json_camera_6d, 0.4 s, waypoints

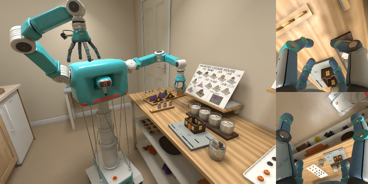R -260 -164 699, 5 94 33, 81 -23 55, 126, tips 0 -73 123, 72 0 123, 0 72 123, -72 0 123. L 353 -19 1204, 7 94 32, 78 -25 57, 47, tips 0 30 123, 30 0 123, 0 -30 124, -30 0 123. Base. Camera 598, -5 -94 -33
{"right": {"position": [-0.260, -0.164, 0.699], "rotation": [-0.591, -0.244, 0.769, 0.805, -0.233, 0.545], "gripper": 0.126, "thumb": [0.000, -0.073, 0.123], "index": [0.072, 0.000, 0.123], "middle": [0.000, 0.072, 0.123], "ring": [-0.072, 0.000, 0.123]}, "left": {"position": [0.353, -0.019, 1.204], "rotation": [-0.621, -0.212, 0.755, 0.781, -0.252, 0.572], "gripper": 0.047, "thumb": [0.000, 0.030, 0.123], "index": [0.030, 0.000, 0.123], "middle": [0.000, -0.030, 0.124], "ring": [-0.030, 0.000, 0.123]}, "base": [0.000, 0.000, 0.000]}

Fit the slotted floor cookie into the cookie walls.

{"right": {"position": [-0.260, -0.164, 0.699], "rotation": [-0.591, -0.244, 0.769, 0.805, -0.233, 0.545], "gripper": 0.126, "thumb": [0.000, -0.073, 0.123], "index": [0.072, 0.000, 0.123], "middle": [0.000, 0.072, 0.123], "ring": [-0.072, 0.000, 0.123]}, "left": {"position": [0.399, -0.068, 1.334], "rotation": [-0.567, -0.108, 0.817, 0.814, -0.228, 0.534], "gripper": 0.047, "thumb": [0.000, 0.030, 0.123], "index": [0.031, 0.000, 0.123], "middle": [0.000, -0.030, 0.124], "ring": [-0.030, 0.000, 0.123]}, "base": [0.000, 0.000, 0.000]}
